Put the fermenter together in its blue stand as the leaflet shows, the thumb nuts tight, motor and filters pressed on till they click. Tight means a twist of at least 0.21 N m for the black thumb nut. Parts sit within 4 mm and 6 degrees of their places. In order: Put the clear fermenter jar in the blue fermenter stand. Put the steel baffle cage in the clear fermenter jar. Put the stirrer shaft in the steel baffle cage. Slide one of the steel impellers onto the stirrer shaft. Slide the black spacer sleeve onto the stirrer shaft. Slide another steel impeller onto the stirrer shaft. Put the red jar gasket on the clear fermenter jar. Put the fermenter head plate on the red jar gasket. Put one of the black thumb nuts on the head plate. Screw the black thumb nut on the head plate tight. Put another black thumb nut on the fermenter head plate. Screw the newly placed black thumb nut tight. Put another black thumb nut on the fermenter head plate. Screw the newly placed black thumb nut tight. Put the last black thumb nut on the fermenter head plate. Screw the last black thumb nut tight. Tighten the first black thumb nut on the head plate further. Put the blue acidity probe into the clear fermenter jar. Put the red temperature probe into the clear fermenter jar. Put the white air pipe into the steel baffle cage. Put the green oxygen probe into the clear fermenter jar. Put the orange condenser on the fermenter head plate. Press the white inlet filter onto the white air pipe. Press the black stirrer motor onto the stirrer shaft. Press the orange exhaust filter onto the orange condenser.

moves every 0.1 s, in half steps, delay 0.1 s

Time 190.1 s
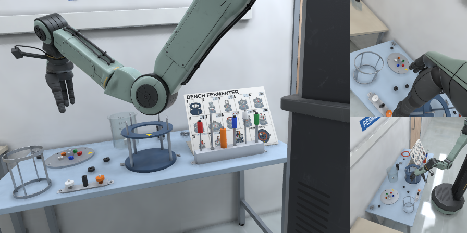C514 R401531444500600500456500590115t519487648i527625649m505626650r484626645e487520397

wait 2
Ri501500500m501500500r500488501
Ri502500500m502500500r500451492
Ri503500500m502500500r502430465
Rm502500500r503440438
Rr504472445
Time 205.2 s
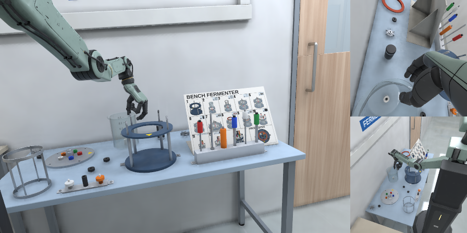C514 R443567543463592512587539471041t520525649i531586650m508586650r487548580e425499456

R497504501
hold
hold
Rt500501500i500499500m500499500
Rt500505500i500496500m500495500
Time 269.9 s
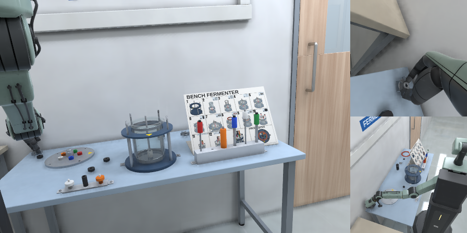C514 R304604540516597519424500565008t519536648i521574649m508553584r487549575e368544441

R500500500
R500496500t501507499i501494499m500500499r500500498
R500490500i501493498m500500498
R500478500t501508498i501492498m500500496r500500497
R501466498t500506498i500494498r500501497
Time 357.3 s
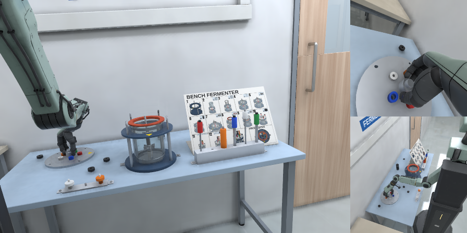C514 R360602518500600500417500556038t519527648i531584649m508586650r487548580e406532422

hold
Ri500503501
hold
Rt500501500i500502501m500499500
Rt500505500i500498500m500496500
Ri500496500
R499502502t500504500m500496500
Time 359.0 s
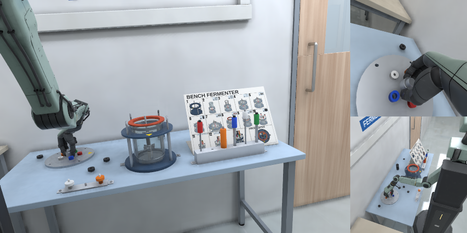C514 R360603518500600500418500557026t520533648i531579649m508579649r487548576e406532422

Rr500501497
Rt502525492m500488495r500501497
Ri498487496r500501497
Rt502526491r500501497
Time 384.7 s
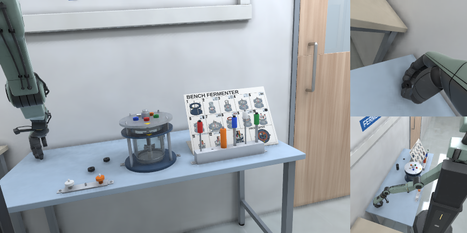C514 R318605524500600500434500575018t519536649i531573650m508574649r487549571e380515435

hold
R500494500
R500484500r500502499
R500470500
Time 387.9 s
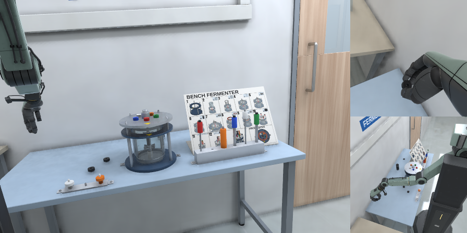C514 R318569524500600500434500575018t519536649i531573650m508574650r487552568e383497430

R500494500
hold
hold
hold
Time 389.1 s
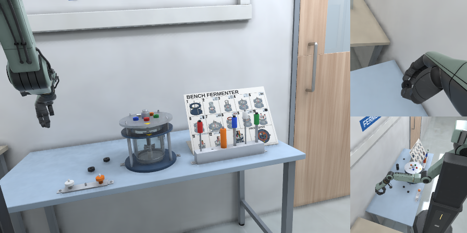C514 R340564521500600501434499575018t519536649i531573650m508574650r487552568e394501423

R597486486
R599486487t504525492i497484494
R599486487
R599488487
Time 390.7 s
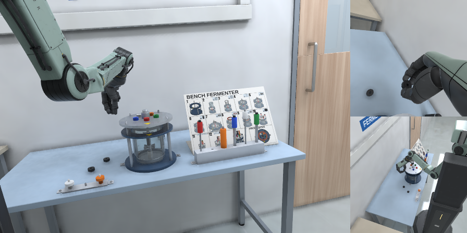C514 R427551510500600501434499575018t519536649i531573650m508574650r487552568e426510409

R584488490
R564490493
R544494495
R521498496
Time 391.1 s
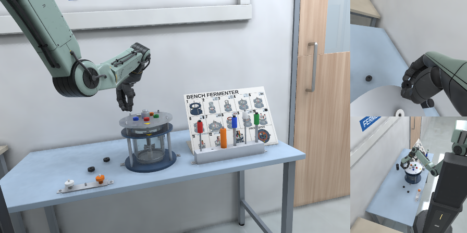C514 R444549508500600501434499575018t519536649i531573650m508574650r487552568e433508411

hold
R500498500
hold
R500502500
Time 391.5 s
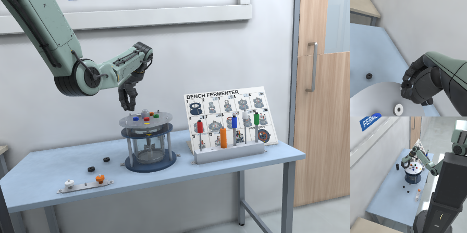C514 R445549508500600500434500575018t519536649i531573650m508574650r487552568e434508412

R498508499
R497516501
R497516501
R500512500
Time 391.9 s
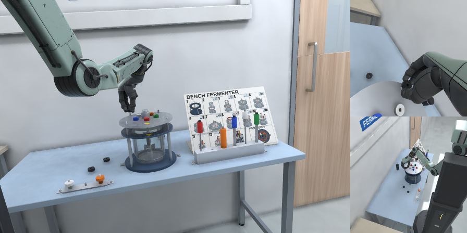C514 R445551508500600500434500575018t519536649i531573650m508574650r487552568e434508411

R501512498
R501512498
R500508500
hold
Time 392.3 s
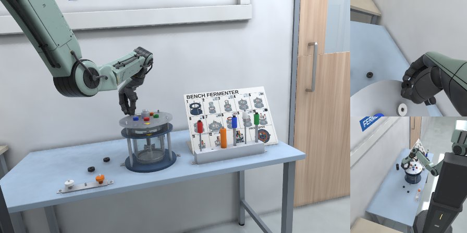C514 R445554508500600500434500575018t520536649i531573650m508574650r487552568e434508411

hold
R500500500502516501500
R500500500502532501500
R500500500500536500500
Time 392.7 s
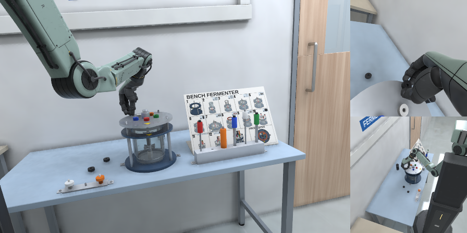C514 R445554508499600501440499580018t520536649i531573650m508574650r487552568e433509410

R500500500500536500500
R500500500501536498500
R500500500501534498500
R500500500500520500500
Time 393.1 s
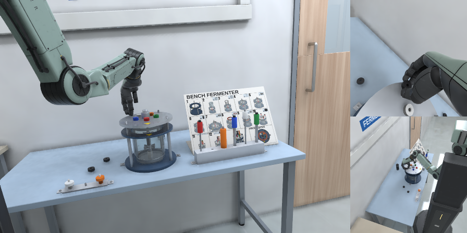C514 R445554508500600501464499593018t519536649i531573650m508574650r487552568e429512403

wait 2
Rt503520494i497488495m500492496
Rt501507499i499496499m500497499
Rt500499500i500501500m500501500
hold
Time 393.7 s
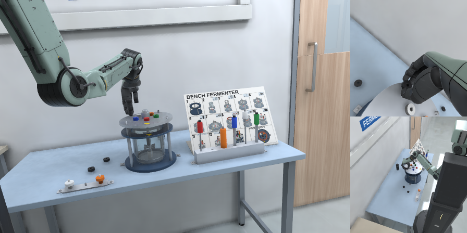C514 R445554508500600501470499595020t519535649i531574650m508574650r487552568e428512402

Ri500501500m500501500
Rt500500499m500501500
Rt500498500i500503500m500503500
Rt500494500i500508500m500507500r500498503
Rt500491500i499512500m500512500r500497507
Rt500491500i499512500m500511500r500497508
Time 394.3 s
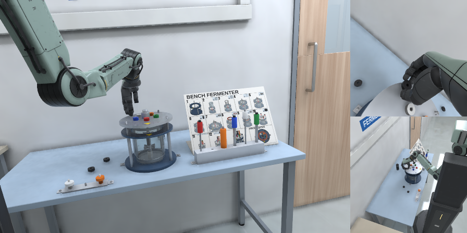C514 R445554508500600501470499595028t519531649i531578650m508579650r487552568e428512402

Rt500493500i499508500m500508500r500499507
Rr500500505
hold
Rr500500502
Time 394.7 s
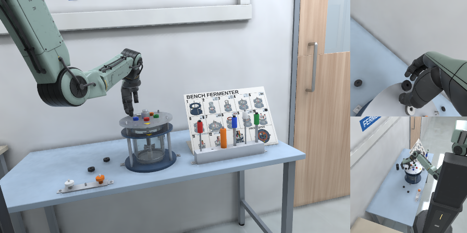C514 R445554508500600501470499595049t519522649i530590650m508590650r487549577e428512402

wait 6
R501500503
R497502514
R488504525498500499500
R469502526
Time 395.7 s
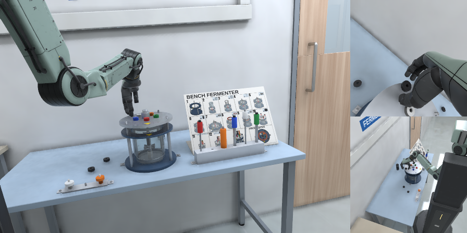C514 R445554509500600501470499595050t519521649i530590650m508591650r487549579e428512403

R458500525
R468500537t502506500
R491500552t502510499
R523498548t499512499
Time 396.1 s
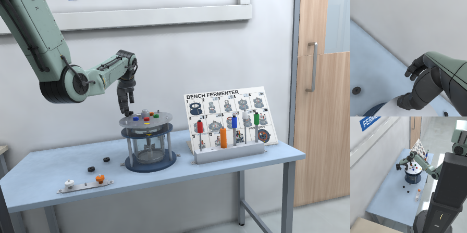C514 R438555515500600499470501595058t521513649i530590650m508591650r487549579e427511407

R551500527t496509499
R556500490t493503499
R540500458t494498500
R506500446t498495501
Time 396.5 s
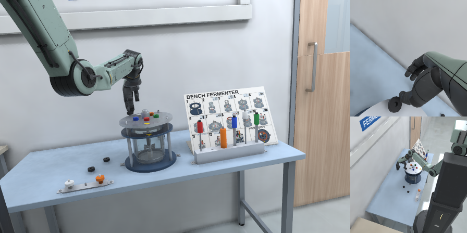C514 R445555521500600499470501595043t520528648i530591650m508591650r487549579e431508413

R475500451t500492501
R453502478t504492501
R444504510t508496501
R462502538t510502501
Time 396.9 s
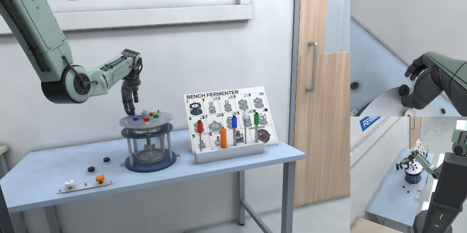C514 R443554512500600500470500595054t512517648i530591650m508591650r487549579e428511405

R490500554t507508500
R523498548t502511500
R550498526t497511499
R556500490t493506499
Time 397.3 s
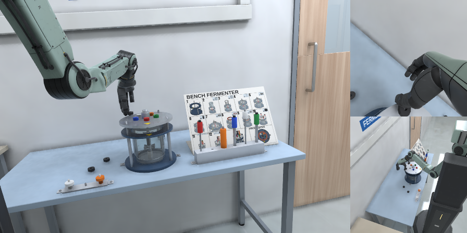C514 R439555521500600499470501595051t528520649i530591650m508591650r487549579e428508412

R543502460t491500500
R510502446t493494501
R477502448500500500500t497489501
R451502477t501489501
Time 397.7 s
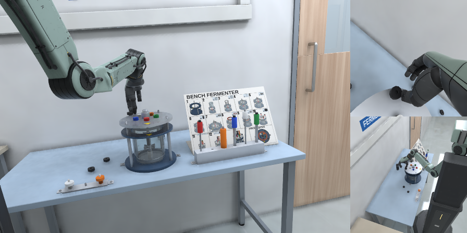C514 R447554516500600500470500595040t516531647i530591650m508591650r487549579e430510409

R440502508t507492501
R460502537t510500501
R490502554t509508501
R525500549t503512500
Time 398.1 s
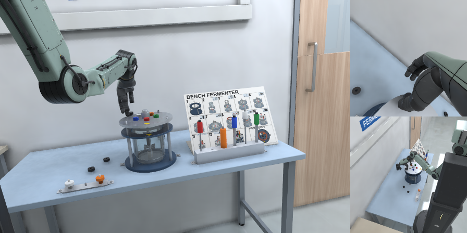C514 R438555515500600500470500595061t519510649i530591650m508591650r487549579e427511407

R550498529t498512500
R555498492t493508499
R542500459t491500500
R511502444t492495500
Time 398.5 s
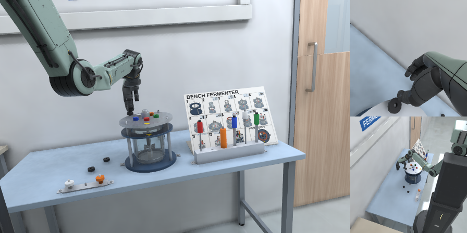C514 R445554521500600500470500595042t525529648i530591650m508591650r487549579e430508413

R482504443t496489501
R478506453t500489501
R490506465t505492501
R502504480t504497501
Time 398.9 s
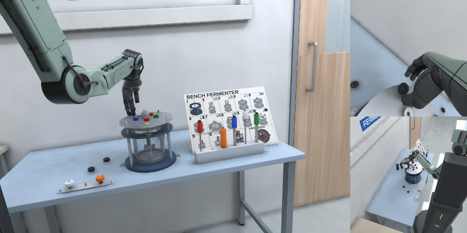C514 R445555510500600500470500595048t515523648i530591650m508591650r487549579e428512404

Rt503500501
Rt502502500
hold
R500496500
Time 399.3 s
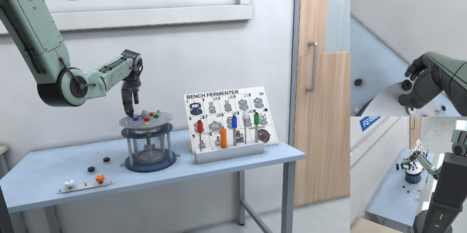C514 R445555508500600500470500595051t519520649i530591650m508591650r487549579e428512402

R500480500
R497466498
R474472492500504500500
R447490484500506500500
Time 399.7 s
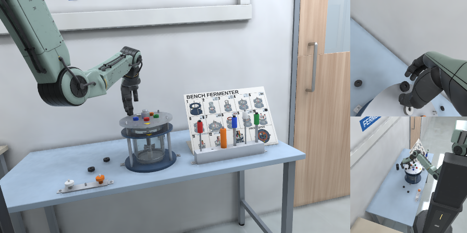C514 R445551508500600500470500595049t519522649i530591650m508591650r487549579e428512402

R426512476500508500500
R419532477500510500500
R423550477500510500500
R436564480500508500500
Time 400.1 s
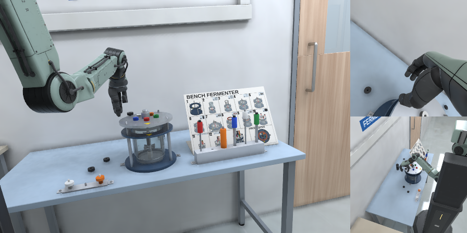C514 R430553503500600500476500597049t519522649i530591650m508591650r487549579e422515394

R452578484
R465586489
R473590491
R477590492
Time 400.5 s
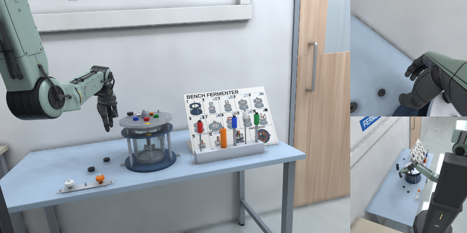C514 R419570500501600499480501598049t519522649i530591650m508591650r487549579e418516386

R479586493
R481576494
R487558495
R490540497
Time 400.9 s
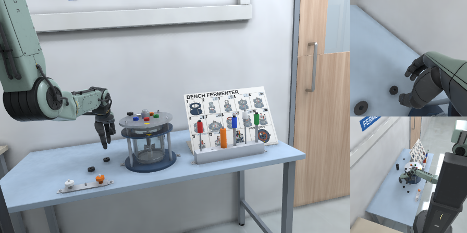C514 R414589498501600499480501598049t519522649i530591650m508591650r487549579e417517385

R496520500
hold
hold
R501500498t500501500i500497500m500498500
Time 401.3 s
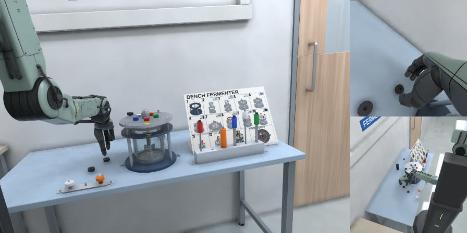C514 R412594498500600500479500598049t519522649i530591650m508591650r487549579e417517386

Rt500505500i500495500m500495500
Rt501506499i500496499m500497499
Rt500501500i500498500m500499500
R500502500t500501500m500499500
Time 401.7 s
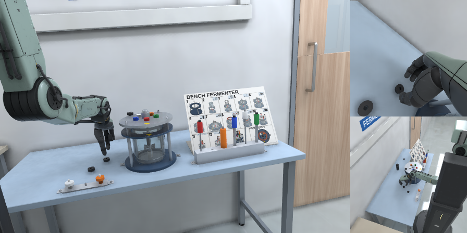C514 R412594498500600500479500598041t520526648i530586650m508587649r487549579e417517386

R500516500t500506499i500496499m500496499r500500499
R500530500t500500501i500499500m500499500r500499500
R500538500t500500501
R500540500500502500500m500501501r500500501
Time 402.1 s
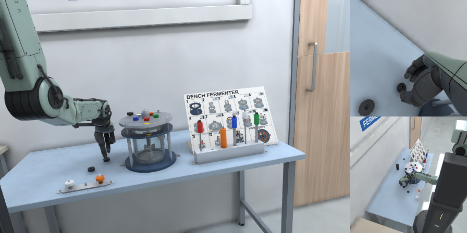C514 R412599498500600500479500598037t520528649i530584650m508585649r487548579e417516387

R500534500
R500524500
R500512500
hold
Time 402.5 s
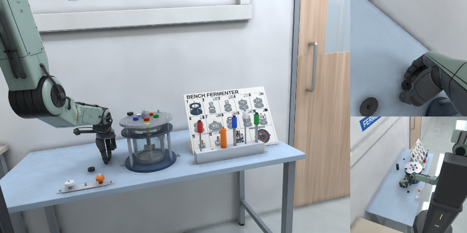C514 R412605498500600500480500598039t519527649i530585650m508586650r487548580e417516389

Rt500500499
hold
Rt500504500i500498500m500498500
Rt500505500i500494500m500495500
Rm500495500
Rt500505500i500494500m500495500
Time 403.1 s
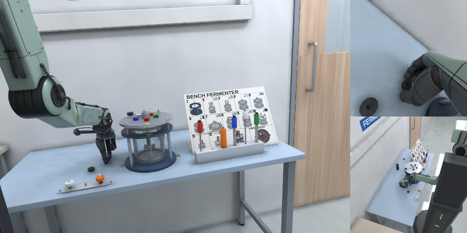C514 R412605498500600500480500598034t520530649i530583650m508584650r487549580e417516390

Ri500494500m500495500
Rt500504500i500494500m500495500
Rt500504500i500494500m500495500
Rt500499500i500499500m500494500
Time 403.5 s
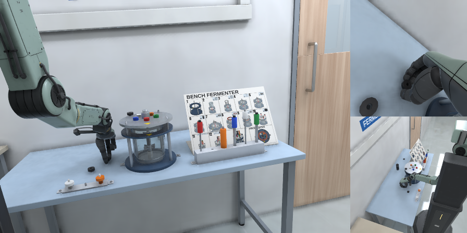C514 R412605498500600500480500598024t520534649i531577651m508577650r487549580e417516389

Rt500506499i500496499m500498499r500500499
Rt501516495i499492497m500494497r500500497
Rt502526492i498488496m499491495r500500496
R500502500t503527491i498487495m499489495
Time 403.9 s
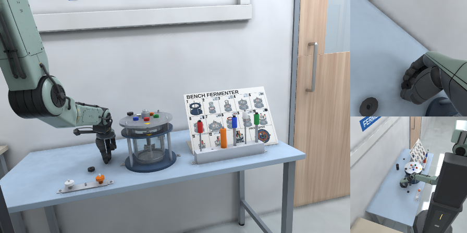C514 R412605498500600500480500598021t519534649i531574650m508575650r487549579e417516389

Ri498486496m499488495r500500497
Rr500500497
Ri498487496r500500497
Rr500500497
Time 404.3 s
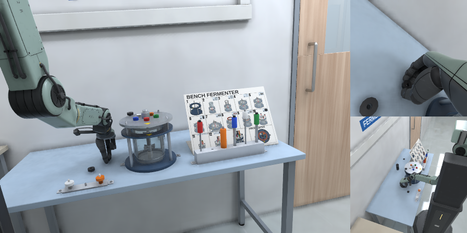C514 R412605498500600500480500598019t519536648i531574650m508575650r487549574e417516389

Rr500501497
hold
Rr500501497
hold
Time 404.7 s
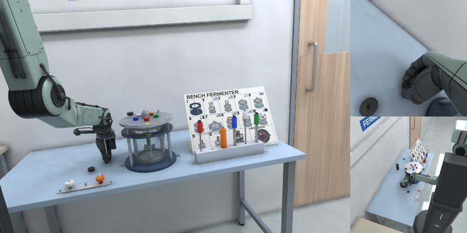C514 R412605498500600500480500598019t519536648i531573650m508575650r487549571e417516389

R500498500
R500484500r500502498
R500464500
R500440500
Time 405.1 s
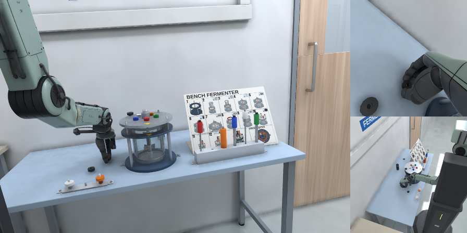C514 R412604498500600500480500598019t519536648i531573650m508575650r487550568e417516389

R500420500
R504406500
R510400499499498502500
R521398496
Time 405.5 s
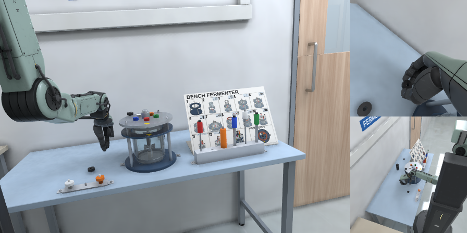C514 R413587498500600500480500598019t519536648i531573650m508575650r487552567e417517384

R533400494500496500500
R546406492498494499500
R557412489497494501500
R567418487497494501500
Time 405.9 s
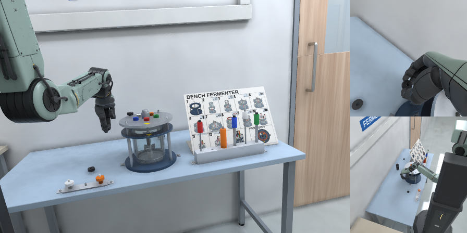C514 R419566496500600501478499597019t519536648i531573650m508575650r487552567e418517383

R572424486498492499500
R578430484498492499500
R583436483498492499500
R591448482498492499500
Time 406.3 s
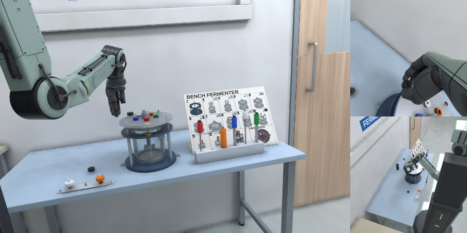C514 R435549493500600500472500596019t519536648i531573650m508575650r487552567e421516387

R598460482500490500500
R601480479497490501500
R604498479497490501500t505525492i497486495
R604514479498490499500
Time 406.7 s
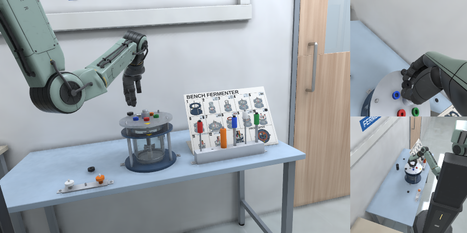C514 R456540488500600500466500594019t519536648i531573650m508575650r487552567e429514393

R600526478499490497500
R592532479498492499500
R583532480500492500500
R565524486501494498500
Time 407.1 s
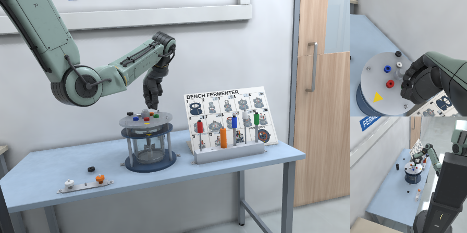C514 R478545484499600500459500591019t520535648i531574650m508575650r487552567e440511398

R546516492499496497500
R522508494
hold
R498500499
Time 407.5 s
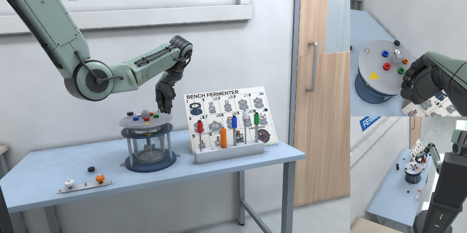C514 R489549482499600500455500589019t520535648i531574650m508575650r487552567e446509399

hold
R500502500
R499510502
R499518502501500498500
